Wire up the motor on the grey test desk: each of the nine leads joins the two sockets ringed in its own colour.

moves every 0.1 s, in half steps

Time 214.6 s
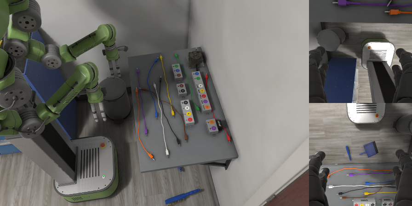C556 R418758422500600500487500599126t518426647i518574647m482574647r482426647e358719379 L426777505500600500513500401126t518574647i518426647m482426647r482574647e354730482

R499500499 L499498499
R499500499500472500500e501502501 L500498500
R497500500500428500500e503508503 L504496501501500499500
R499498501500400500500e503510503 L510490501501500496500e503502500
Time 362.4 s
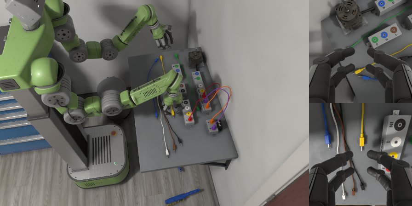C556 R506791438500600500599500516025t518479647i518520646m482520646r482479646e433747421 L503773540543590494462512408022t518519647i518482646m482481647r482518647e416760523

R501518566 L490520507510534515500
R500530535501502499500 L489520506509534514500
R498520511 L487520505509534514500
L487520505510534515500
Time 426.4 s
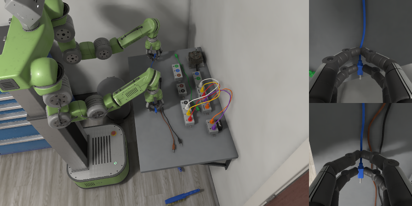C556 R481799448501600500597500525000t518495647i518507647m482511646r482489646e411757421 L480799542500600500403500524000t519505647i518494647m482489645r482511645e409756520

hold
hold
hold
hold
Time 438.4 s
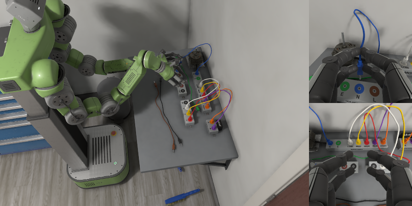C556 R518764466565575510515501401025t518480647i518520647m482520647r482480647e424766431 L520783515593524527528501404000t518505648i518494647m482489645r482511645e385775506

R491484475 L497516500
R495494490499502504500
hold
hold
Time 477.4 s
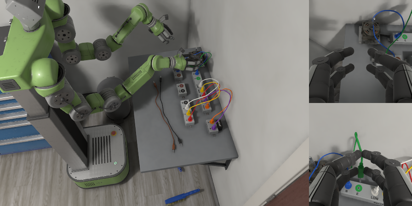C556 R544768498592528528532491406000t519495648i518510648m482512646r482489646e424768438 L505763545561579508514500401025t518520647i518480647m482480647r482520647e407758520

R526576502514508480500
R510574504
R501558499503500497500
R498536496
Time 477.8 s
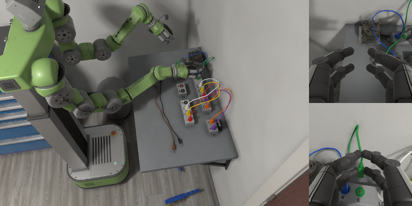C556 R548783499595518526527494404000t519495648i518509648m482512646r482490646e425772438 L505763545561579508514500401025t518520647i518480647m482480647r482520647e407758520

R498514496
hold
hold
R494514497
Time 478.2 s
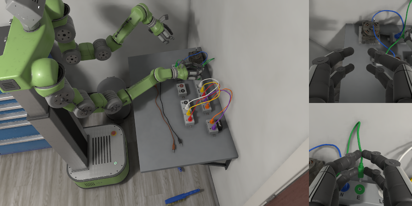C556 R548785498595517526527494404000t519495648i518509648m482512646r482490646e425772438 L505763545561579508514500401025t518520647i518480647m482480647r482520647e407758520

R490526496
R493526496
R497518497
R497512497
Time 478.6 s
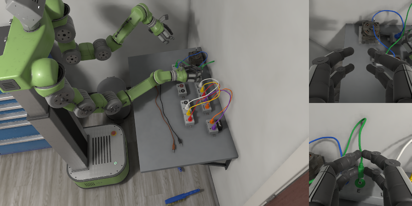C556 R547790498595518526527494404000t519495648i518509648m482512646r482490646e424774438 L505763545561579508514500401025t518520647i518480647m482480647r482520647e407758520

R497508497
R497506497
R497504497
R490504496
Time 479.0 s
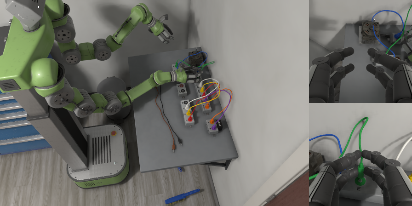C556 R547791498595517526527494404000t519495648i518509648m482512646r482490646e424774438 L505763545561579508514500401025t518520647i518480647m482480647r482520647e407758520

R486502495
hold
R494502497
hold
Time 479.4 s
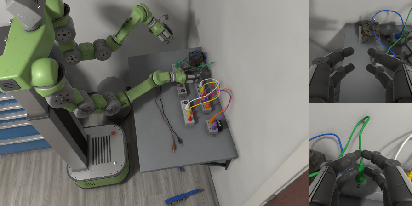C556 R546792498595517526527494404000t519495648i518509648m482512646r482489646e423775437 L505763545561579508514500401025t518520647i518480647m482480647r482520647e407758520

hold
R494514497
R494528497
R496536496499500501500
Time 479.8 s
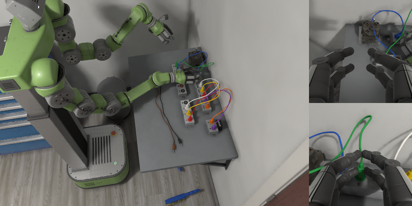C556 R546793498595516526527494404000t519495648i518509648m482512646r482490646e423775437 L505763545561579508514500401025t518520647i518480647m482480647r482520647e407758520

R497534497
R496538496
R496532496 L501500499
R496532496
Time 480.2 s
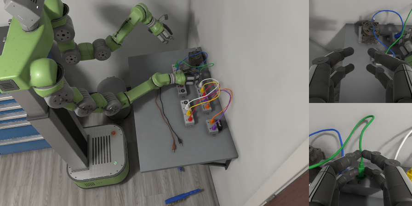C556 R546795498595515526527494404000t519495648i518509648m482512646r482490646e424775438 L505762545561579508514500401025t518520647i518480647m482480647r482520647e407758520

hold
hold
R496514496
R496496496
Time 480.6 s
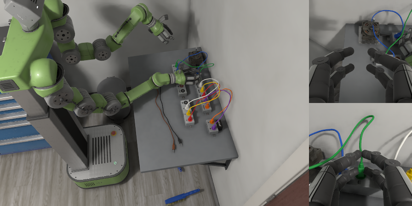C556 R546795498595516526527494404000t519495648i518509648m482512646r482490646e424775437 L505763545561579508514500401025t518520647i518480647m482480647r482520647e407758520

R497494497
hold
hold
hold
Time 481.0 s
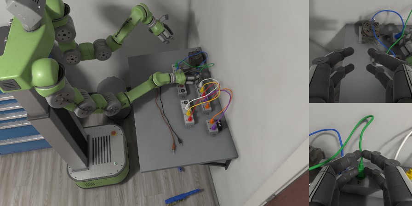C556 R546794498595517526528494404000t519495648i518509648m482512646r482490646e423776437 L505763545561579508514500401025t518520647i518480647m482480647r482520647e407758520

R497498497t500526484i500464477m500468482r500531482 L493502487503508503500
R497500497t500517489i500473484m500476487r500523487 L491508475504516507500
Rt500500496i500493494m500493496r500506496 L489512462506524511500
Rt500488499i500507499m500505501r500494501 L486516454509530514500
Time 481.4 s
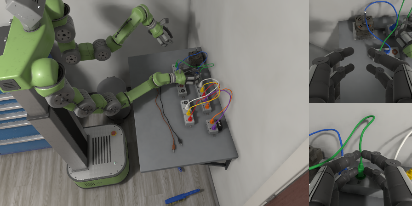C556 R546794498595517526527494404000t518493646i518509646m482512646r482488646e423776437 L504765540557582503500504400025t518520647i518480647m482480647r482520647e407757519

Rt500487500i500510500m500507501r500493501 L484520450510534515500
R496498499t500487501i500511501m500507501r500493501 L484520450510534515500
R491492497t500495500m500504500 L484518450509534514500
R484486493t500499500i500502500m500501500r500499500 L481520450508534515500
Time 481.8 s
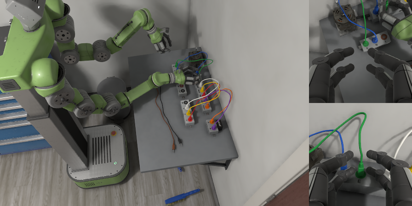C556 R544794497595518526527494404024t518480646i518519647m482519647r482481647e422776437 L500770529547588496474510404025t518520647i518480647m482480647r482520647e407757516

R468476487t500502500i500499500 L481520450509534517500
R456462480500500500500t500501500i500499500r500500499 L481518450510534515500
R451452468493494504500r500499500 L481518447509534514500
R451446459485486510500r500499500 L481520447510534515500
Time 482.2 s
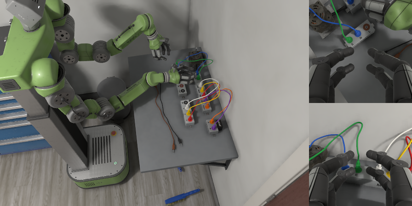C556 R535786492594521528531491405022t518481646i518519646m482519647r482481646e414779431 L496775518535593492449513415025t518520647i518480647m482480647r482520647e408755513

R453446453479480513500 L481520450510534515500
R460450452476478516500 L481520450508534515500
R466454446475476518500 L481522450508534515500
R467460442474476516500 L483522451510534515500
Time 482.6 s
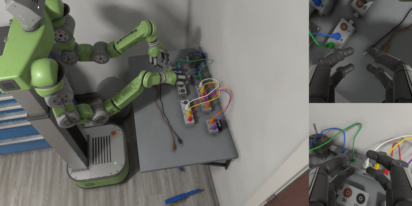C556 R526776482584538538548480414022t518481646i518519646m482519647r482481646e409776424 L492780507522597492427511432025t518520647i518480647m482480647r482520647e409754510

R471470434472476518500 L482522452510534515500
R475480430474476519500 L480524451510534515500
R478488427475476518500 L479526453509534514500
R479496426475476518500 L480526454508534515500
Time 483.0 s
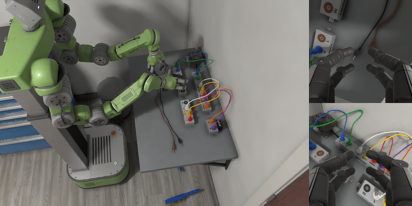C556 R520773467571555543565472429022t518481646i518519646m482518647r482481646e409773419 L488785497510599495411506454025t518520647i518480647m482480647r482520647e410752505

R481500424472476518500 L480528457509534517500
R482504423472476518500 L483532459509532514500
R485508423474476519500 L485538469506520508500
R486512424474476519500 L490538482503508503500
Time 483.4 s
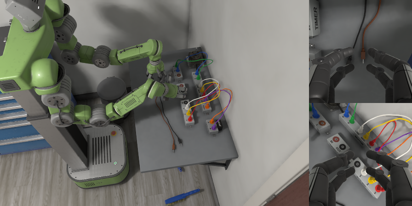C556 R516775451555572543580469449022t518481646i518519646m482518647r482481646e414768415 L484793489500600500404500472025t518520647i518480647m482480647r482520647e412753501

R486512424474478519500 L494526492
R486514424474478519500
R485514425472476518500
R484516427472476518500
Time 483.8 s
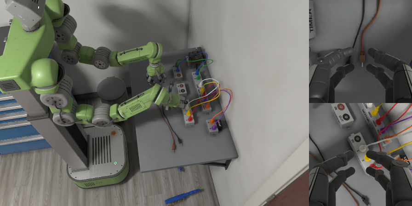C556 R513779435538586536591472470022t518481646i518519646m482518647r482481646e420762411 L484795488500600500404500472025t518520647i518480647m482480647r482520647e411755501

R484514427474478519500
R486514427474478519500e535476486
R485516428472476518500
R482518428472476518500 Le499472501
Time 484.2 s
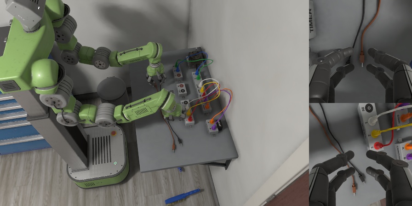C556 R509783418520595523598481492022t518481646i518519646m482518647r482481646e426756408 L484795488500600500404500472025t518520647i518480647m482480647r482520647e411755501

R482516428474478516500 Le499472501
R482520428475478518500
R481526430475476518500 L496500502500502500500
R484530435474478516500e508476494 Le500480500
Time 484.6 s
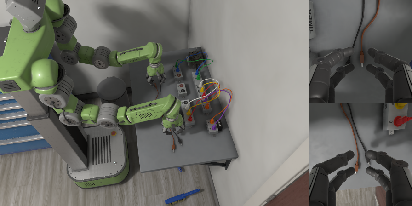C556 R505788402504600507599495512022t518481646i518519646m482518647r482481646e430753405 L484795488500600500404500473025t518520647i518480647m482480647r482520647e411754501

R487538449481486512500e501486496
R490540466489492506500 Le501488499
R492528485
hold
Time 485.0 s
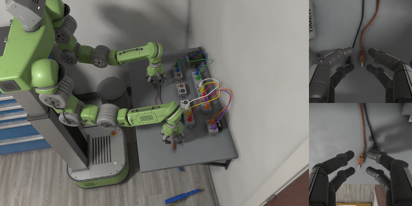C556 R504795395500600500598500518022t518481646i518519646m482518647r482481646e430752404 L484796488500600500404500473025t518520647i518480647m482480647r482520647e410752501

hold
L499498501
hold
R499498501
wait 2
L497498503
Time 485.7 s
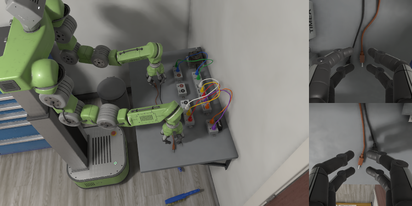C556 R504795396500600500598500517022t518481646i518519646m482518647r482481646e430753405 L484795488500600500404500473025t518520647i518480647m482480647r482520647e410752501

hold
hold
hold
R499504501500506494500t500501500i500499500m500498500r500501500 L497504500500498500500
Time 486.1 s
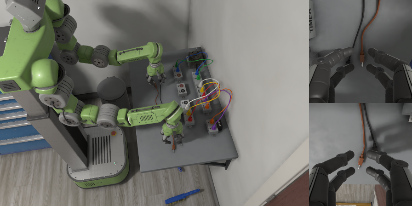C556 R504795396501600500599499517022t518481646i518519646m482518647r482481646e430753405 L484795488500600500404500473025t518520647i518480647m482480647r482520647e410752501

R499510501500512489500t500505499i500493498m500493498r500507498 L497508500
R497518500501518484500t500502500i500498500m500498500r500502500 L494512500500498500500
R497522500502524480500t500503499i500496499m500496499r500504499 L494514500
R497524500502526477500t500499501i500502501m500502501r500499501 L494516500500498500500
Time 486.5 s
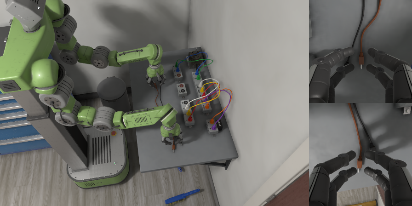C556 R504800396513599500599487502014t518485646i518515646m482514646r482485646e424759405 L484799488500600500404500471025t518520647i518480647m482480647r482520647e410753501

R499524501501524479500 L496514502500496500500
R499528501500516486500 L496514502
R499528501 L497514500
R499522501 L497512500500498500500
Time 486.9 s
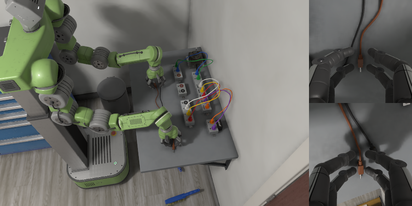C556 R505806396521598498597479492017t518483647i518516646m482516647r482484646e418765406 L483802488500600500405500469025t518520647i518480647m482480647r482520647e409755501

R499512501t500504500i500498500m500497500r500502500 L497510500
Rt500506500i500495500m500495500r500505500 L497510500499498499500
R497500500t500506500m500495500 L497508500
Rt500506500i500495500m500495500r500505500 L497508503
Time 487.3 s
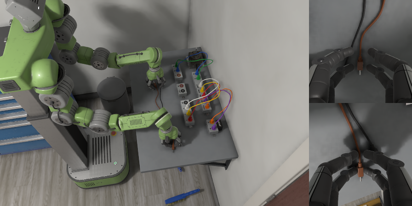C556 R505807396521598498597479493007t518490647i518512647m482513647r482487647e417766406 L483804488500600500405500468025t518520647i518480647m482480647r482520647e408756501

R497498500500500503500t500506500i500495500m500499500r500500499 L499508501
R492496500502500513500t500506499i500495500m500500499r500500499 L499508501
R487494502502500521500t500505500i500495500 L497506500
R490498502502500527500t500505500i500495500 L497506500
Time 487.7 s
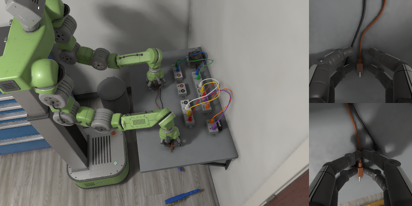C556 R503807396510599499599490492000t518495647i518509647m482513647r482486646e421763405 L483806488500600500405500468025t518520647i518480647m482480647r482520647e408757501

R496500502502500527500t500494500i500502500m500497500r500503501 L497504500
R496500502501500517500t500488499i500508499m500503500r500497500 L499504501
R496500502t500487499i500510499m500506500r500494500 L499504501
Rm500507500 L497504500
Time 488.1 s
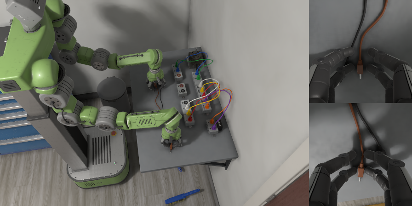C556 R502807396500600500600500492016t518484647i518516647m482517647r482483647e427758405 L483807488500600500405500468024t518520647i518480647m482480647r482520647e408758501

Rm500504500 L497504500
Rm500501500r500499500 L497506500
R500500500 L497508500t500497500i500502500m500503500r500497500
R500504500 Lt500497499i500504499m500505499r500496499
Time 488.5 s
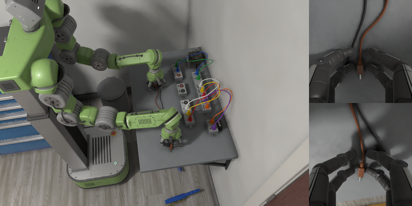C556 R502807396500600500600500492021t518482647i518518647m482519647r482481647e427758405 L483807488501600500405501468022t518519647i518481646m482481647r482519647e408758501

R499506501 L497508500t500492497i500511497m500512496r500488496
R499504501 Lt500499500i500500501m500501500r500499500
L494506500t500496499i500507498m500506498r500494498
Lt500493498i500512496m500511496r500489496
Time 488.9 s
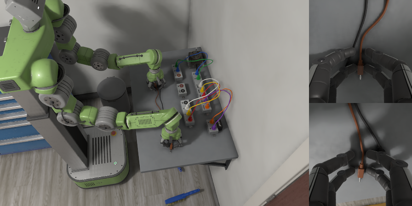C556 R502808396500600500600500492021t518482647i518518647m482519647r482481647e427759405 L483807488501600500405501468015t518514645i518484645m482487645r482513645e408759501

Rt500503500i500497500m500497500r500503500 Lt500489496i500517494m500516494r500484494
Rt500505500i500495500m500495500r500505500 Lt500485493i500523490m500524488r500476488
Rt500505500m500495500 Lt500485493i500521489m500528485r500472485
Rt500505500i500495500m500495500r500505500 Lt500486493i500519490m500529484r500471484
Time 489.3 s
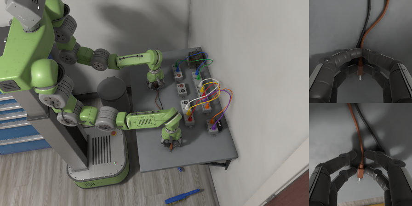C556 R502808396500600500600500492012t518486647i518514647m482515647r482485647e427759405 L483808488500600500405500468000t518506643i518496641m482489644r482511644e408759501

Rt500505500i500495500m500495500r500505500 Lm500529484r500470484
Rt500505500i500495500m500495500r500505500 Lt500486493m500530484
Rt500505500i500495500m500499500r500501500 Li500519489
Rt500505500i500495500 Li500520489
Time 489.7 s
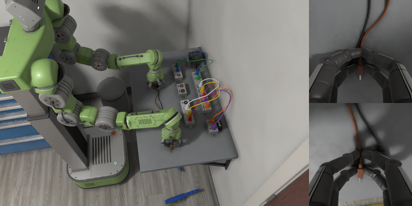C556 R502808396500600500600500492002t518492647i518509647m482513647r482487647e427759405 L483808488500600500405500468000t518506643i518496642m482489645r482511645e408759501

R497502500t500505500i500494500 Lt500485492r500469483
R497496500t500506500 L497496500
R497490503t500507499i500495499 L499488499m500531483
R497478506t500508496i500489495m500490497r500510497 L500476497i500521488
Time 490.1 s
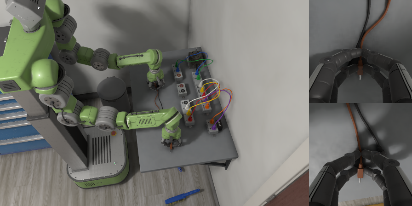C556 R502806396500600500600500492000t518494649i518510649m482513647r482486647e427758405 L483806488500600500405500468000t518506643i518496642m482489645r482511645e408758501

R497466506t500517491i500475487m500477490r500523490 L498466496t500484491
R497464506t500525484i500464477m500466481r500533481 L498464496
R497468506t500527483i500462475m500465478r500535479 L500468497m500531482
R499480504m500466479 L499480499r500468482
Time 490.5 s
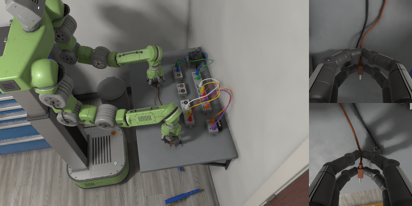C556 R502800397500600500600500492000t518494648i518509648m482511647r482489646e427754405 L484800487500600500405500468000t518506643i518496642m482489645r482511645e409754501

R499492501t500526484
Rr500534480
hold
R497498500
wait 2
R497498503
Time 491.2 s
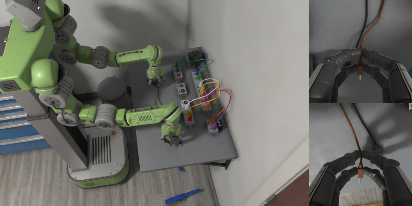C556 R502799397500600500600500492000t518494648i518509648m482511647r482489646e427754405 L484799487500600500405500468000t518506643i518496642m482489645r482511645e409753501

hold
R497498503
hold
hold
hold
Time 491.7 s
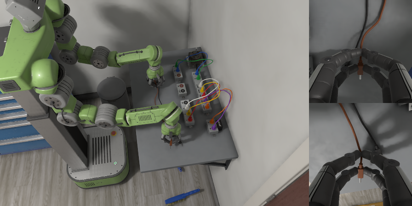C556 R502799397500600500600500492000t518494648i518509648m482511647r482489646e427754405 L484799487500600500405500468000t518506643i518496642m482489645r482511645e409753501

R496488507501502499500 L498490496499498499500
R495478517505504494500 L503480491497494494500
R497468535512512490500 L508470494494486486500
R500460552519518485500 L514462502491480478500
